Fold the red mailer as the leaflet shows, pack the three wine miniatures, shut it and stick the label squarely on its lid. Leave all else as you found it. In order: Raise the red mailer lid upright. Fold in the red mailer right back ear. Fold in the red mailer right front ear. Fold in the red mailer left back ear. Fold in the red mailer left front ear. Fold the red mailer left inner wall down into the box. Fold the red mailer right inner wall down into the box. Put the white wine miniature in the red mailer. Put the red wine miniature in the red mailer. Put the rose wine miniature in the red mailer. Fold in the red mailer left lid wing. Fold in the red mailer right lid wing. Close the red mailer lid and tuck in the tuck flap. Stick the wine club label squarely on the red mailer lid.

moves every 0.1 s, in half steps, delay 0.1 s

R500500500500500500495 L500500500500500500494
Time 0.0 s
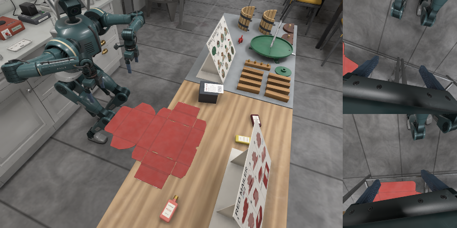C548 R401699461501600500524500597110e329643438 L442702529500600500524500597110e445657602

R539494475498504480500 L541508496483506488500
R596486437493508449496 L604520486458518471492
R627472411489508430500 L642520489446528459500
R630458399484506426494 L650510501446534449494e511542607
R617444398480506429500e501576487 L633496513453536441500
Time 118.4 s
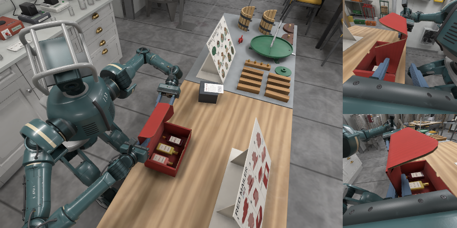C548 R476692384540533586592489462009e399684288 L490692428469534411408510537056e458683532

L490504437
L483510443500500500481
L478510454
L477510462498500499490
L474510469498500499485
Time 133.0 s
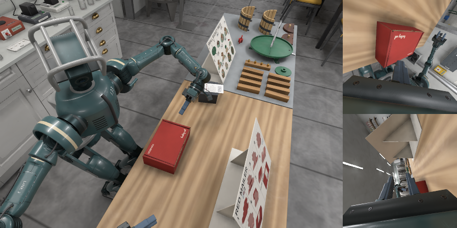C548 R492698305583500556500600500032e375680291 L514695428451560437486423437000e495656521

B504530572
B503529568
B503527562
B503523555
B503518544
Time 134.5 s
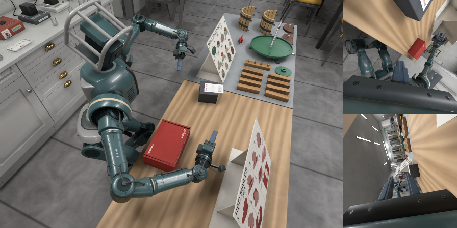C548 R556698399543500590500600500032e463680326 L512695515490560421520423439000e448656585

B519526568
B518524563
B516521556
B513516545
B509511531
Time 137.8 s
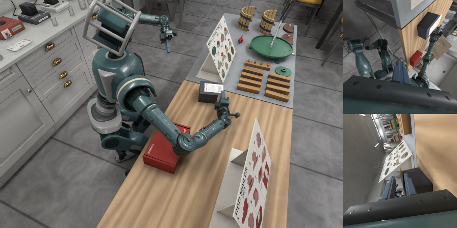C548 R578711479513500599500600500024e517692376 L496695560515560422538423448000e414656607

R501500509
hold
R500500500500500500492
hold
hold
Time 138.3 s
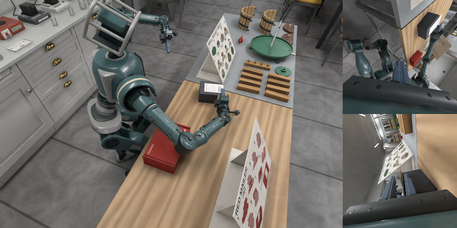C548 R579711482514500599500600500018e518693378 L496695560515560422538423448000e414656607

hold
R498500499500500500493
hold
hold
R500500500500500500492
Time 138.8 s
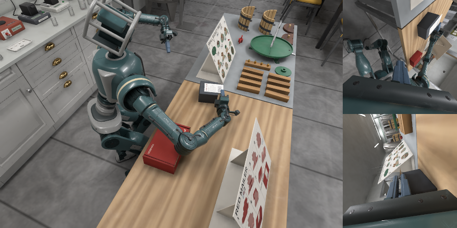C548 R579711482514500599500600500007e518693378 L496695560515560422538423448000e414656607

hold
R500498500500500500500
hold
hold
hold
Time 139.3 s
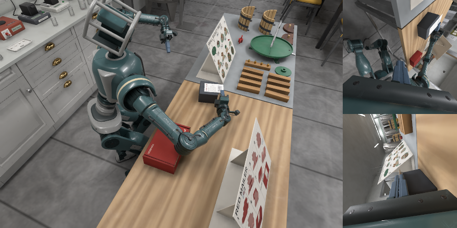C548 R579711482514500599500600500000e518693378 L496695560515560422538423448000e414656607

hold
R500488500499500487500 L532500481523500497500
R500472500496500474500 L564500462545500495500
R500462500497500472500 L575498451553500494500
R498454499498500475500 L573500455553498494500
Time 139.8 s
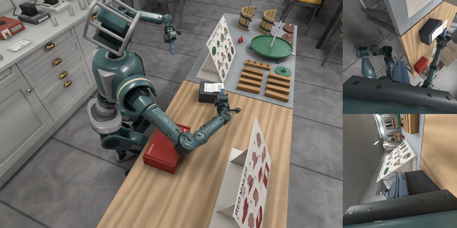C548 R579707482514500599512599498000e518692378 L506695555516576437536436432000e421650605

R491450501498500480500 L573500457553498494500e588422446
R486444503497498486500 L574496458553498492500e588420431
R482448512498490495500 L574496458551498491500e587426418
R475458528499478502500 L574494458551498493500
R470478550499460506500 L574494458553500494500
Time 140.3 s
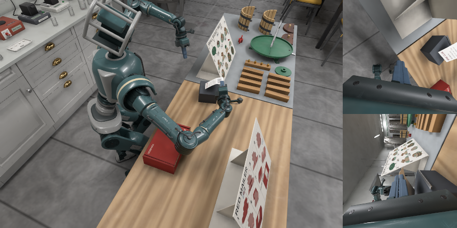C548 R575693484508500600525597497000e518687375 L526694544521596481535474410000e446630589

R470494561501448509500e556508578 L568494462548500494500
R480502542499464506500 L542496477530500495500
R492500514
R497498501500498500500
L500500500
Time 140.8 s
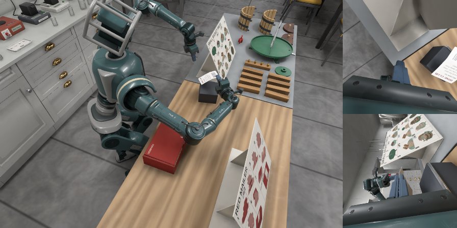C548 R570691494480500598520598504000e527688388 L538693537524597509535500406000e461621568

L501500498500500500500
hold
B499499499
B495497495
B488492486
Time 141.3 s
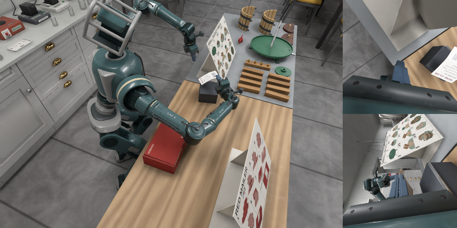C548 R570692493480500598520598504000e527688388 L538693537525597509534500406000e461621567

B479487476
R500500496 B470481466
B463477458
B457474452
B452471446
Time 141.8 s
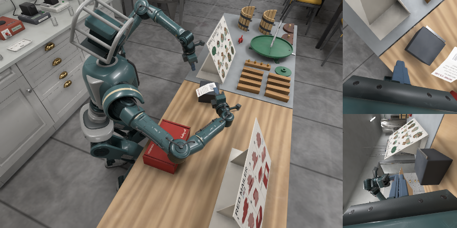C548 R561692461492500600520598501000e509688365 L535693508525597506523500403000e462621551

B448469442
L500500500 B446469440
B445468439
B446469440
B450470443
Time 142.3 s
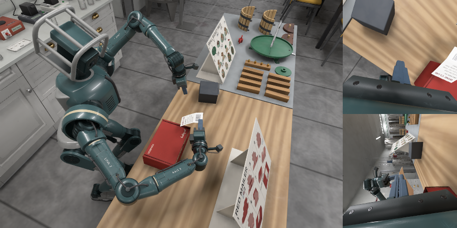C548 R534692404515500599520598497000e463688323 L519693455526597500500500400000e459621514

R501500503 B454472447
B458475453
B464479460
B473483469
B482488479
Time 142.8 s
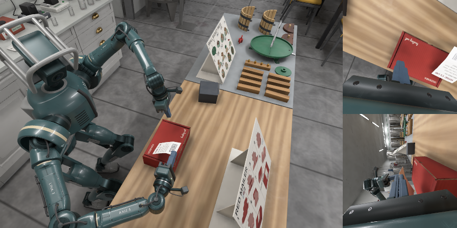C548 R504691363533500595520598493000e416688295 L498693417526596496482500402000e449621484

B490494488
hold
hold
hold
hold
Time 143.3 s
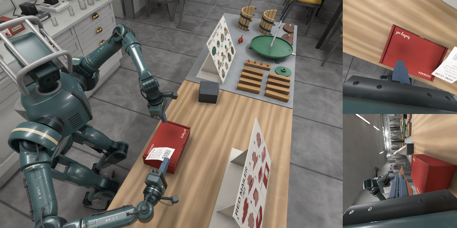C548 R499692358535500594519598493000e406688291 L495693412526597495479500402000e446621478

hold
hold
R512502538
R523502573
R528504588
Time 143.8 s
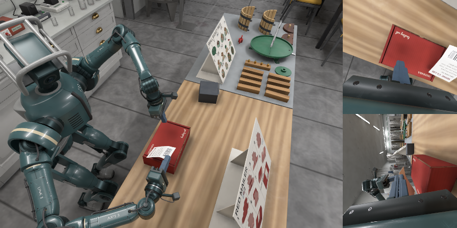C548 R501692363535500594519598493000e407688292 L495693411526597495479500402000e446621478

R526504581
R520508561 L504502500
R513514536 L510506498
R506534516 L500514480
R502550505 L487524460
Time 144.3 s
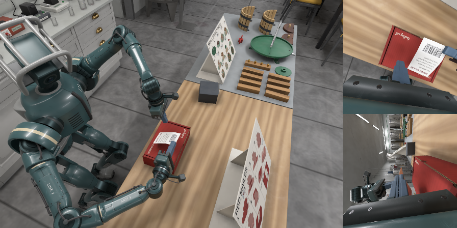C548 R506695379535500594519598493000e417692299 L496694411526597494479500402000e447622477

R500552500 L476540440
R501542498 L472554434
R500524500 L479554456
L491548485
L499544497
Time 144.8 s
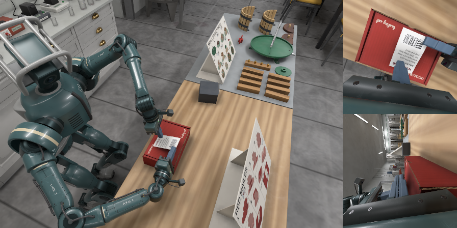C548 R506705379536500593519598493000e417697302 L490706397526596495479500402000e449626465

L501540498
L500526500
hold
hold
hold
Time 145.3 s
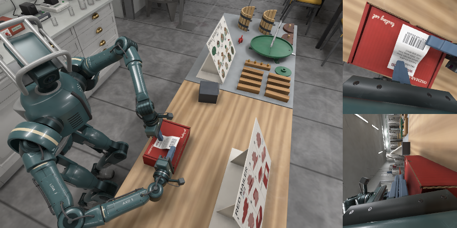C548 R506705380535500594519598493000e417697302 L491711397527596494479500402000e451628464

R505500498500502500510
hold
hold
hold
R501500498500500500504
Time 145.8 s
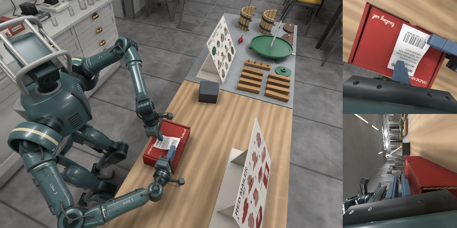C548 R506705380536500593519598492010e417697302 L491711397527596494479500402000e451628464

R501496498
R501494494500500500503
R492494473
R483492449500500500507
R476484433
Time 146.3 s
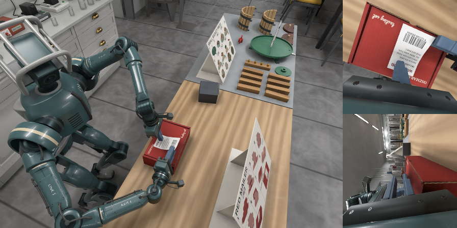C548 R505704376536500593519598492021e416696300 L491711397527596494479500402000e451628464

R476476433 L498516499
R485480453 L505494487
R492490477 L515476476
R497494492 L525494476499500502500
L526524485
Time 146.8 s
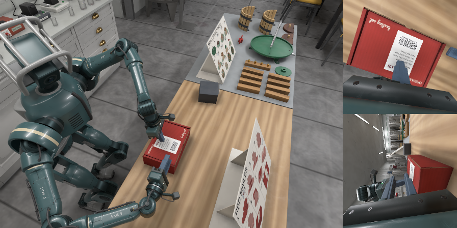C548 R500699363536500593519598492024e408693293 L493708394526596495479500402000e451629461

L518528494
hold
L502512501
L504508500
L515490495
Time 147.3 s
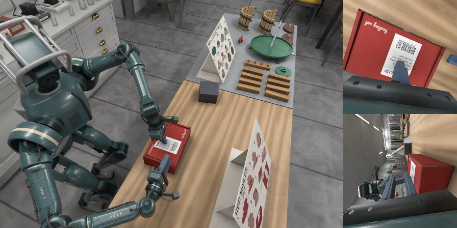C548 R500699363536500593520598492024e408692293 L496711393525597494479500402000e452632459

L528476490
R500500500 L531494487
L529526488
L518530493
hold
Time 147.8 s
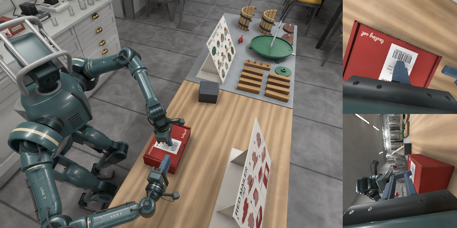C548 R500699363536500593520598492024e408692293 L502711390525597494479500402000e454636456

hold
L504508500
L515490495
L528474490
L529494488
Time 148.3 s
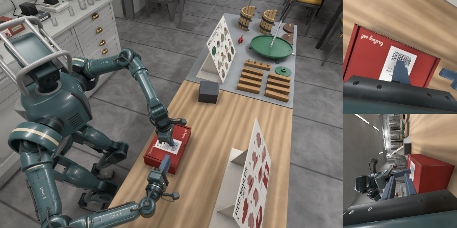C548 R500699363536500593519598492024e408693293 L505709389525597495479500402000e454637455

L526528489
L517530492
hold
hold
hold
hold
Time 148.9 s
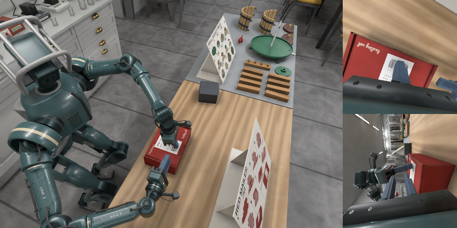C548 R500699363536500593520598492024e408692293 L509711387525597495479500402000e455642451

hold
hold
R504504500
Re504494500
hold
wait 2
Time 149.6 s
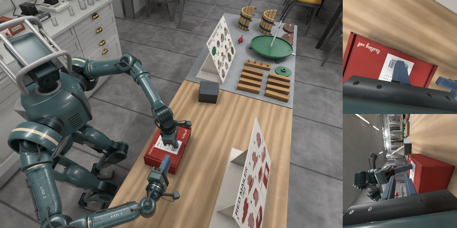C548 R500699363536500593520598492024e408692293 L509711387525597495479500402000e455642451

R502502501 L504472510
R503498499502500501509 L507436525500500500517e491460522
R500480496 L507426549
R497464492500500500517 L507444570501500498530
R498456490 L511454581
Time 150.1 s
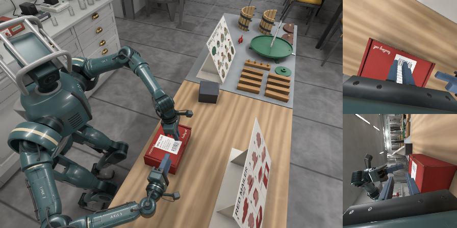C548 R500696362536500593519598493037e408691293 L510700395525597495479500402018e454635456

R498454488500500500509 L510454583500500500528
R498456488 L509454582
R500458489 L508458577
R501474494 L506474546
L503492514
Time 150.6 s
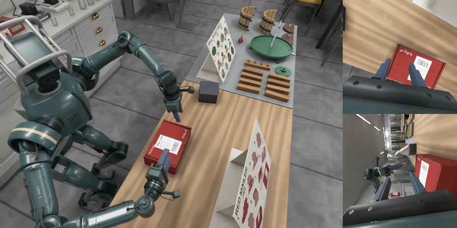C548 R500684360536500593519598493050e407686291 L513688417526596494479500402050e451628476

hold
L500502500
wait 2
R499500502
L502500501
hold
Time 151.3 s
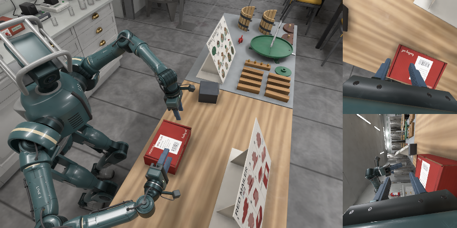C548 R500684360536500593519598493050e407685291 L513688417525597495479500402050e451627477

R498500499
hold
hold
hold
hold
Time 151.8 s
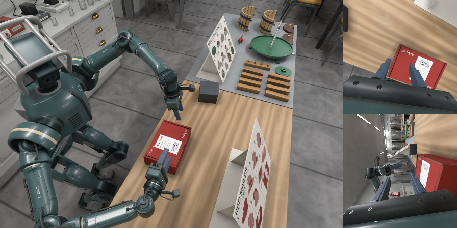C548 R500684360536500593519598493050e407685291 L513688417525597495479500402050e451627477

hold
hold
hold
hold
hold
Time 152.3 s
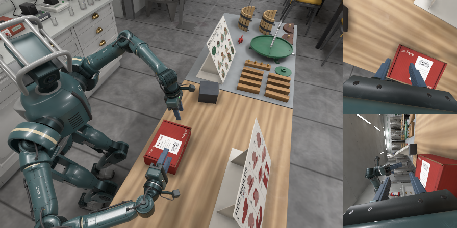C548 R500684360536500593519598493050e407685291 L513688417525597495479500402050e451627477

done
